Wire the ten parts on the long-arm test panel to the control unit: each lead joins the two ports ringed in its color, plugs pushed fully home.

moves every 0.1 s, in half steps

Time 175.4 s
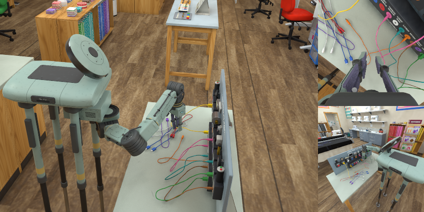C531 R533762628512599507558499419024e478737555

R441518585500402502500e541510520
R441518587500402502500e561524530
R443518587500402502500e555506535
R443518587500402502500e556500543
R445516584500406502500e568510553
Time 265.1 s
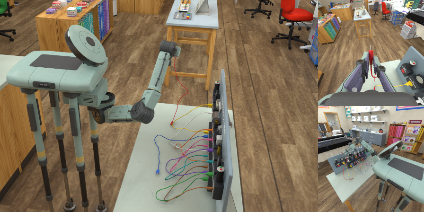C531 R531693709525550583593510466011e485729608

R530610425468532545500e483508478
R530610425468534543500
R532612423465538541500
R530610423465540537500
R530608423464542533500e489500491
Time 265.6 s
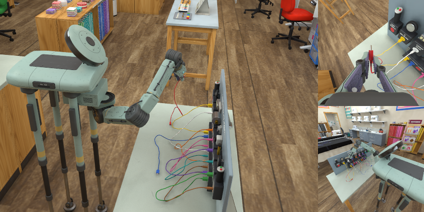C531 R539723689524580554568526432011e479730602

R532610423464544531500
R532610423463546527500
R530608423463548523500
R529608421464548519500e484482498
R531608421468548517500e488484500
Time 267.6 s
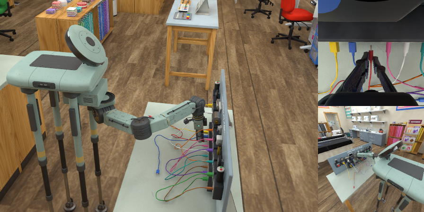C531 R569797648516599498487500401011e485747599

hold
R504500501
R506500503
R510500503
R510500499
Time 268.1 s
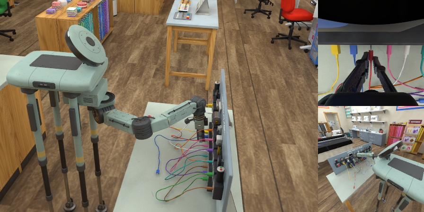C531 R571797648516599498487500401011e486747600

R510500499
R512500498
R512500498
R512500498
R516500498
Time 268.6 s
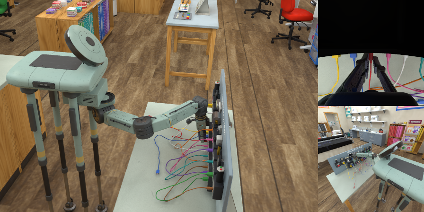C531 R573797648515599498487500401011e487748601

R516500498
R518500498
R522502497
R524502497
R522502497
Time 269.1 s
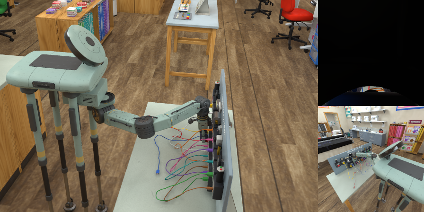C531 R574797648514599498487500401011e489748603

R524502497
R528502496
R528502496e509498509
R502502500500500500500
hold
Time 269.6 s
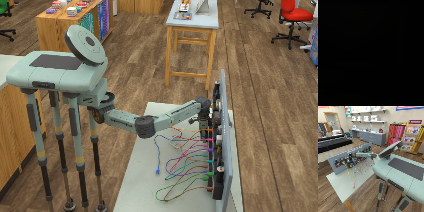C531 R575797648514599498487500401011e490748604

R502502500500500502500
hold
hold
hold
R500502500
R498502500
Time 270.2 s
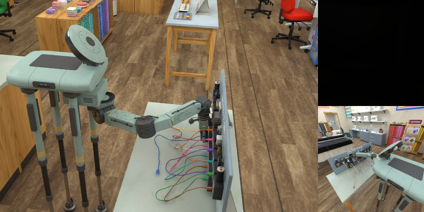C531 R575797648513599498487500401011e490748604

hold
hold
R498502500500500500513
hold
hold
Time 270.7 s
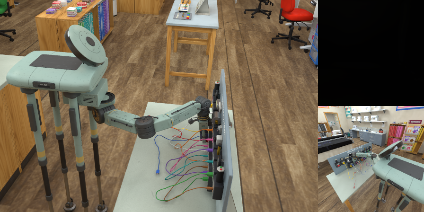C531 R575797648513599498488500401022e490748603

hold
hold
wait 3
R474480504
R445454508
R423424511500498500500
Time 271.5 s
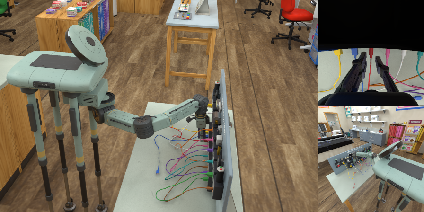C531 R570793648513599498487500401024e486746601

R417408514500490502500e453452478
R414398522500468502500e453452482
R418402532500448502500e464464489
R415420558500434502500e481478497
R415444585500428502500e501488506
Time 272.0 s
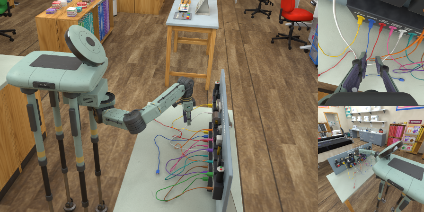C531 R550770654514599502514500401024e476736597

R420470604500428502500e520498515
R421484614500428502500e534502524
R424494618500428502500e545506532
R425498617502428502500e552508541
R425500617502428502500e558506551
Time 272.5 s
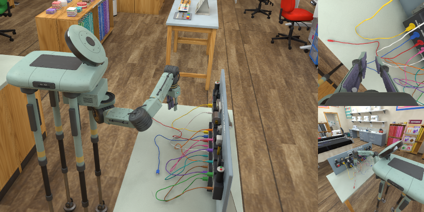C531 R529764682510599509571499430024e485736603

R426500619502428502500e561504562
R427502617500428502500e565502574
R427508615500428502500e564504582
R429526613502430502500e563514586
R432548608502428502500e561528586
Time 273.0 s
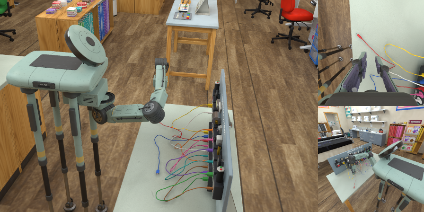C531 R508766716501599513600500495024e501737623

R445576586502430502500e555550575
R458602564502430502500e546570556
R475618540502432502500e535584535
R487622520502436500500e524590515
R495598505502456500500e512572502
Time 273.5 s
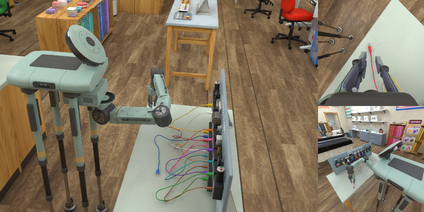C531 R498793731492599511584501555024e512755637

R496570501502474500500e504546497
R500538500500488500500
hold
hold
hold
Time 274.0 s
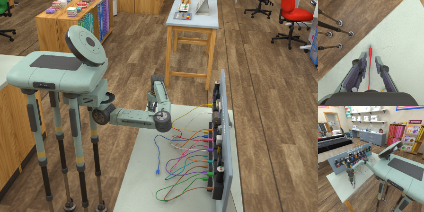C531 R498802731491599510576501565024e513761637

R498522500
R496544499502502500500
R498550498
R500536500
R500524500
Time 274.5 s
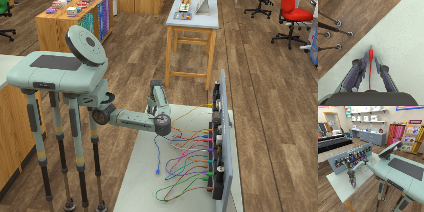C531 R497811731491599511577500564024e513766636

R500514500
hold
R500504500500500498476
hold
R500504500500500500500
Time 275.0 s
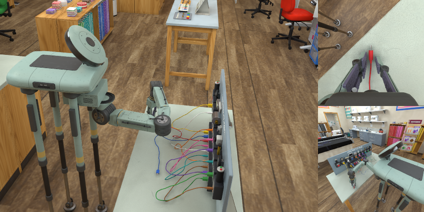C531 R497812731492599511577500564024e513767636

hold
hold
hold
R502504502
hold
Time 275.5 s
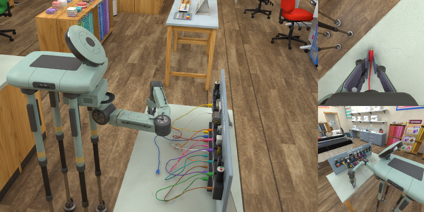C531 R497813731491599511577500564011e513767636

hold
hold
hold
hold
R502474502500506500500
R502444502500518500500e500464498
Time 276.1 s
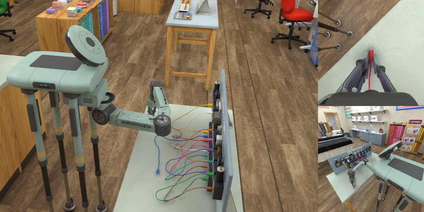C531 R497811731491599511578500563011e513766636

R502408500500542500500e495434495
R506384497500566500500e489416493
R520378497500576500500e483410496
R538380495500578502500e479414493
R559392492502580502500e475420491
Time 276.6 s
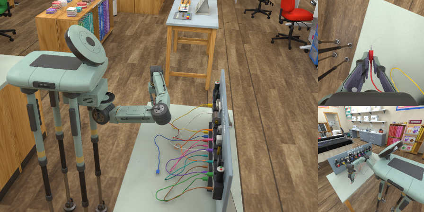C531 R501782731499599514599500511011e509745635

R579408489500580500500e473426494
R601426486500582500500e475436497
R615446484500582500500e480450503
R625464483500582498500e485460510
R625478483500580498500e490468518
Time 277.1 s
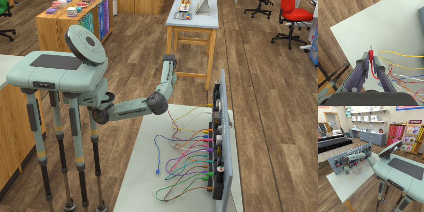C531 R528764727508599512580501441011e504730635

R627484482502580498500e508494531
R625488483501578496500e518506540
R627496482500578498500e517500550
R627500482498580498500e515494563
R619508483497574496500e513500565
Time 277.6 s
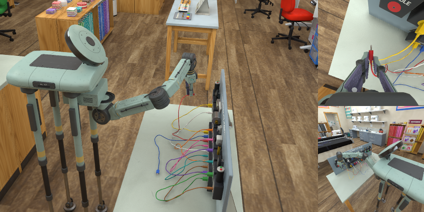C531 R558761722513599505527501404011e507729647

R609516485499564496500e515506567
R583518488499538496500
R557514492499516496500
R530510498
hold
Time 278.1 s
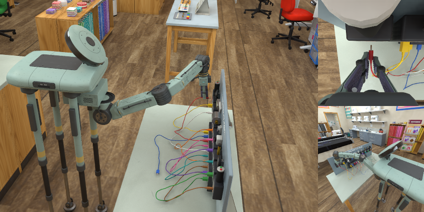C531 R581764719515599499487501401011e510731659

hold
hold
hold
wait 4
R502502502
R505502503498500502500
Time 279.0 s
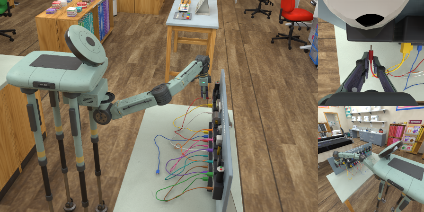C531 R581765719516599499488500401011e510731660

R509500505
R510500503
R512500498
R512500498
R512500498
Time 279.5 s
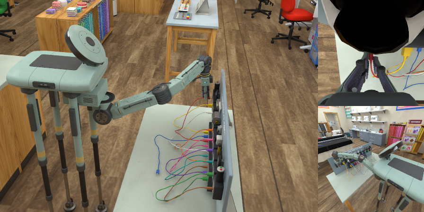C531 R583765720514599498488500401011e511732664

R516502498
R516502498
R516500498
R516500498
R520502497
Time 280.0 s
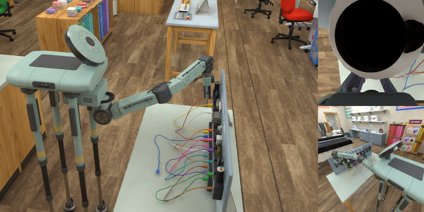C531 R585765719513599498488499401011e511733667

R522502497
R524504497
R524504497
R526504496
R528506496501502494500
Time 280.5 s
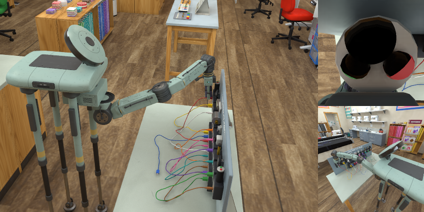C531 R588764719513599498488499401011e511733670

R502504500500500500500
R502504500499502496500
hold
R504504499
R504504499500500500500
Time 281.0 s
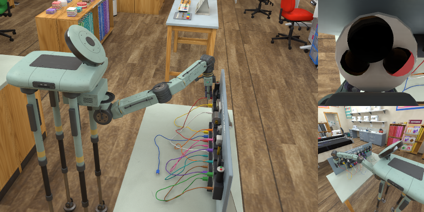C531 R588764719514599497488499401011e511733669

hold
hold
R502504500502502498500
R500504500
hold
hold
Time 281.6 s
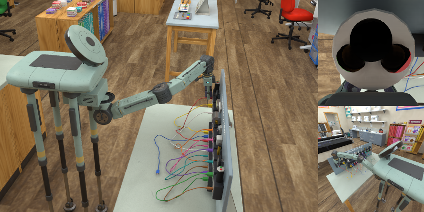C531 R588764719515599498488500401011e511733667

R500500500500500500500
hold
hold
hold
R500500500500500500513
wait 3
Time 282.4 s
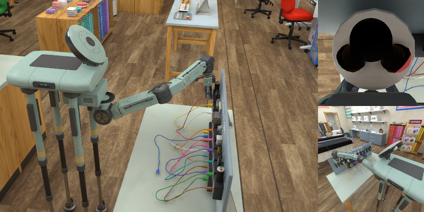C531 R587764719515599498488500401024e511733667

hold
hold
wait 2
R466492505500500500505
R430484504500502500500
R401480482500512500500e481474406
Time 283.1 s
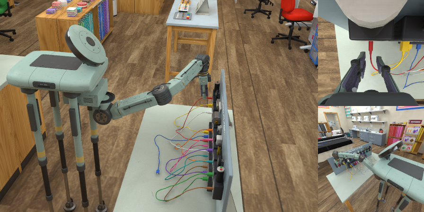C531 R581763720515599498487500401029e510732661

R386484453500524502471e470470389
R392494424500536502500e461476382
R404504402501544504500e451484380
R418512390501546504500e446492384
R427514385501546504500e440496391
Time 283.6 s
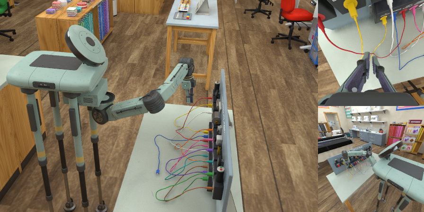C531 R554762700514599494457500410007e499726630

R431516378501548504500e430498393
R433518378501546504500e423500400
R433518380501546504500e416504407
R432518376501548504500e409508410
R433518378503548504500e404510419
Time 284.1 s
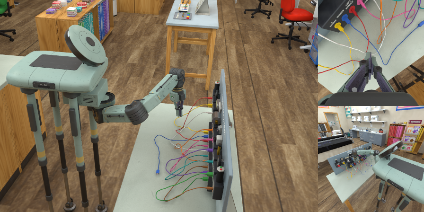C531 R535767664509599490421501439000e478727603

R432520376503548504500e394512424
R433518380500546502500
R433518378500546502500
R433520378500546502500
R435524380500548502500e386522461
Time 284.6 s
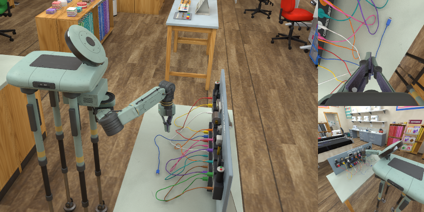C531 R519772636504599489404501473000e449732586

R435532382500548502500e385524470
R438546389500544502500e394532476
R447574412500538502500e413542482
R463600437500532502500e437550485
R485610454500518502500e468554486
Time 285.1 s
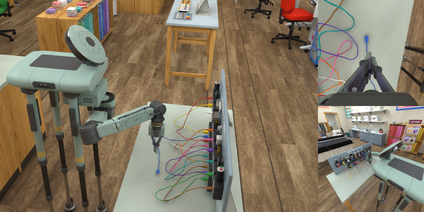C531 R504791609499599490401500512000e424742579

R507606461500506500529e490554487
R521566459e503536492
R526528452e510516497
R518504467
hold
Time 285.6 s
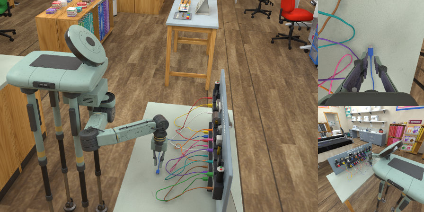C531 R508803599499599490401500513022e423751577

R500498500
hold
hold
hold
R500522500500498500500
R500542498
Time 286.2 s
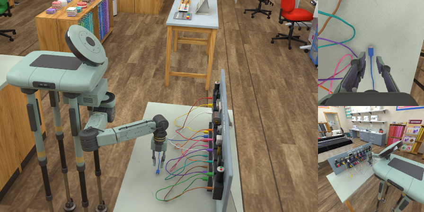C531 R508804600499599490401500512029e423751577

R500546498500498500500
R500536500
R500524500
R500514500
R500506500
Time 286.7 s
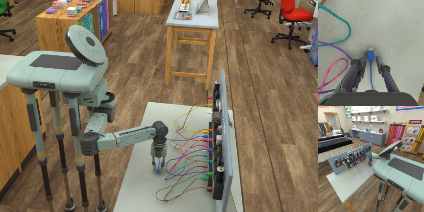C531 R508813599499599490401500511029e423756577

hold
R500504500498500502471
hold
hold
hold
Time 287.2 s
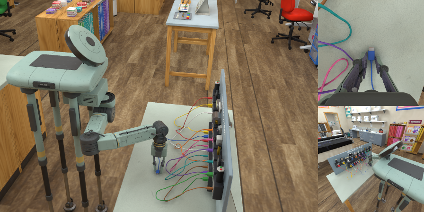C531 R508813599499599489401501512023e423756577

hold
R498504500
hold
hold
R498474500
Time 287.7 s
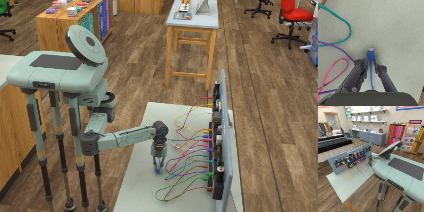C531 R508813599499599489401500512016e423756577

R498440500500498502500e499468504
R502404502500492500500e501450508
R505378505500482500500e506442511
R515372518500464500500e517428518
R525378531500450502500e526418525
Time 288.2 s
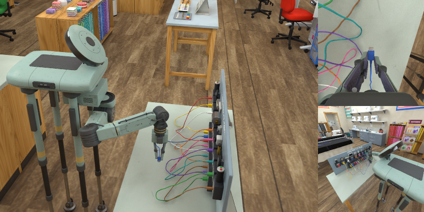C531 R509788601501599489400500497016e424743579

R542390553500444502500e550430523
R558408571500442500500e573454520
R570434585500442500500e592470520
R578454596500440500500e602480524
R581470602500442498500e607486529
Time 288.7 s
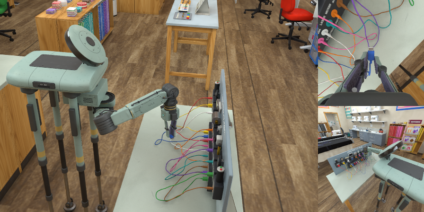C531 R522766617505599490412499452016e445730586

R583480602500444498500e606492536
R587484599500442498500e607496544
R590488596500442498500e608502552
R599492589500442498500e605506558
R608498576500442498500e600512563
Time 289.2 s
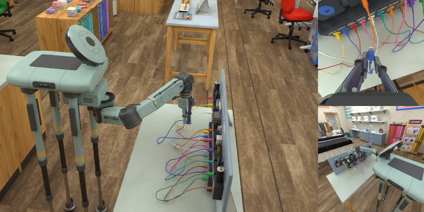C531 R548761646509599494454499411016e474729599

R612508549502448498500e587518561
R609516527502454498500e574524554
R590520508499470496500e554522543
R562518495499486496500e534514528
R533510491
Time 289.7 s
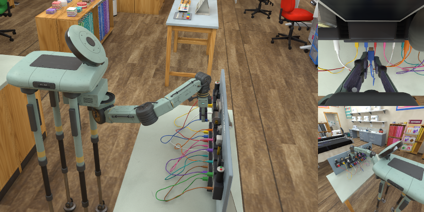C531 R571764654511599498486500401016e492734612

hold
R502502498
hold
hold
hold
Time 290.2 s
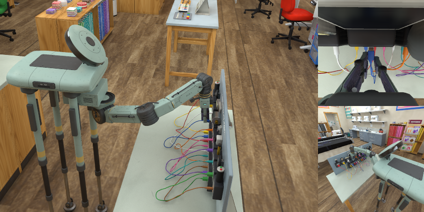C531 R574764653512599498487500401016e492734612

hold
R500500498
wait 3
R502498500
R504498501500498500500
R508498501
